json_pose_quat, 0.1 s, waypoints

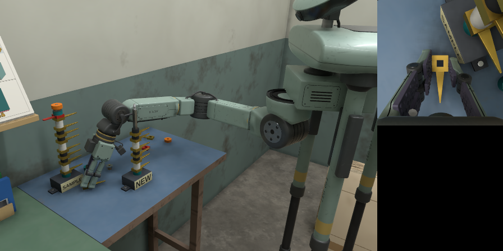R 844 48 26, 36 26 -90, 58 -82 0, 25. Base. Camera 459 923 608, 6 -92 -39, -100 -8 3
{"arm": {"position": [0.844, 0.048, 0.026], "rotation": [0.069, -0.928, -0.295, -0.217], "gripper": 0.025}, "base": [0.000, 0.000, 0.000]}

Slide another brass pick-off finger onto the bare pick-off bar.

{"arm": {"position": [0.843, 0.048, 0.041], "rotation": [0.070, -0.927, -0.300, -0.216], "gripper": 0.015}, "base": [0.000, 0.000, -0.001]}
